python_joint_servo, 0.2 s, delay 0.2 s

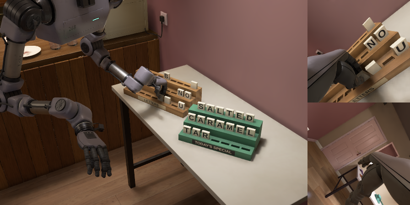R joints -22 16 126 145 50 -150, 422 -327 214, 38 -48 -79, 86 -13 49, 96, tips 15 -12 123, 26 105 124, 5 106 125, -16 106 122, -40 102 103. L joints -36 -2 102 -50 -78 100, 147 389 67, -13 17 -98, -5 -99 -16, 8, tips 15 -35 124, 21 -58 125, 5 -58 125, -11 -40 64, -27 -38 58. Torso joints 645. Base. Camera 1084 -851 965, -53 67 -52, 80 60 -4
right.servo_j([-0.385, 0.275, 2.198, 2.523, 0.870, -2.615])
right.gripper.move(0.096)
right.move_thumb(0.015, -0.012, 0.123)
right.move_index(0.026, 0.105, 0.124)
right.move_middle(0.005, 0.106, 0.125)
right.move_ring(-0.016, 0.106, 0.122)
right.move_little(-0.040, 0.102, 0.103)
left.servo_j([-0.626, -0.037, 1.786, -0.872, -1.358, 1.745])
left.gripper.move(0.008)
left.move_thumb(0.015, -0.035, 0.124)
left.move_index(0.021, -0.058, 0.125)
left.move_middle(0.005, -0.058, 0.125)
left.move_ring(-0.011, -0.040, 0.064)
left.move_little(-0.027, -0.038, 0.058)
torso.move(0.645)
base.move(0.000, 0.000, 0.000)

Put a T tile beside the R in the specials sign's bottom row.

left.servo_j([-0.639, -0.040, 1.840, -0.869, -1.383, 1.713])
left.gripper.move(0.000)
left.move_thumb(0.016, -0.045, 0.121)
left.move_index(0.021, -0.053, 0.123)
left.move_middle(0.005, -0.053, 0.123)
left.move_ring(-0.011, -0.040, 0.059)
left.move_little(-0.027, -0.038, 0.054)
